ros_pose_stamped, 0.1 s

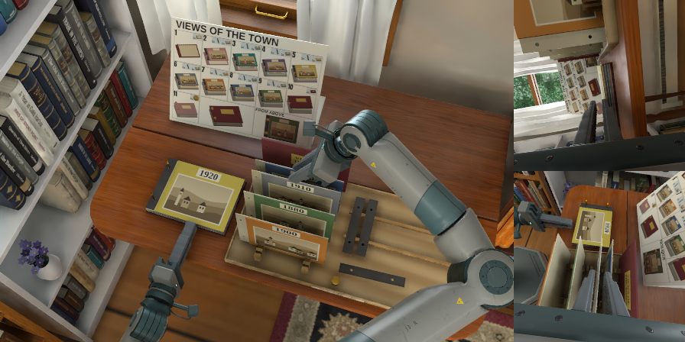R 542 -446 207, 31 38 -87, 78 -63 0, 19. L 573 -173 39, 80 -60 -6, -4 4 -100, 12. Base. Camera -27 -204 1305, 48 -12 -87, -32 -94 -4
right_pose: {position: {x: 0.5420, y: -0.4463, z: 0.2070}, orientation: {x: -0.874, y: -0.415, z: -0.228, w: 0.111}}
right_gripper: {position: 0.0189}
left_pose: {position: {x: 0.5725, y: -0.1732, z: 0.0393}, orientation: {x: -0.323, y: 0.653, z: -0.611, w: 0.309}}
left_gripper: {position: 0.0123}
base: {forward: 0.0000, left: 0.0000, turn_left: 0.000}

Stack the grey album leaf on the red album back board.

right_pose: {position: {x: 0.5348, y: -0.4563, z: 0.2063}, orientation: {x: -0.863, y: -0.434, z: -0.231, w: 0.113}}
left_pose: {position: {x: 0.5727, y: -0.1731, z: 0.0391}, orientation: {x: -0.324, y: 0.653, z: -0.611, w: 0.309}}
base: {forward: 0.0001, left: 0.0001, turn_left: 0.000}
